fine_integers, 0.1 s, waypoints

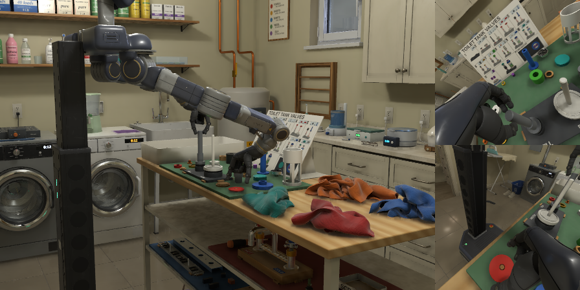R 418 -315 62, -40 -14 -91, -34 94 0, 54, tips 15 -2 125, 15 91 128, 6 44 74, -9 40 66, -21 39 59. L 442 44 199, 0 -1 -100, -100 1 0, 26, tips 15 -27 124, 24 -67 125, 7 -67 125, -10 -40 66, -22 -39 60. Base. Camera -468 -1840 451, 46 87 -15, 88 -47 0
41828,-31530,6223,4604,-26704,1032,5398,1510,-181,12466,1494,9067,12761,635,4367,7409,-949,4019,6555,-2125,3931,5930,44177,4430,19922,22068,-22289,96,2556,1482,-2650,12430,2394,-6715,12528,660,-6697,12491,-1008,-4003,6592,-2158,-3898,5983,0,0,0

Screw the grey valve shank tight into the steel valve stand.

41841,-31637,6233,4459,-26668,1011,5562,1514,-205,12461,1546,9542,12596,635,4369,7383,-950,4019,6559,-2098,3936,5901,44109,4392,19815,26651,-16677,-79,2517,1469,-2664,12429,2392,-6667,12527,661,-6703,12487,-1012,-4001,6547,-2091,-3864,5943,59,35,3
